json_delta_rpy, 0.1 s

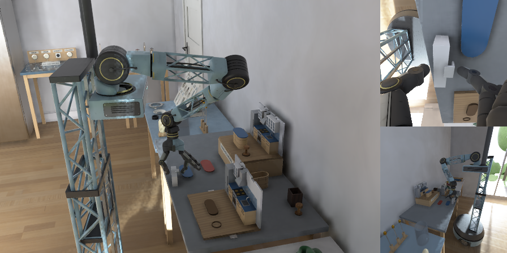R 278 231 65, 1 -18 -98, 100 4 1, 56, tips 0 -41 175, 30 125 157, 0 38 178, -30 122 159. Base. Camera 301 -1463 1046, 3 92 -40, 100 -5 -3

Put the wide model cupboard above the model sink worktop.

{}
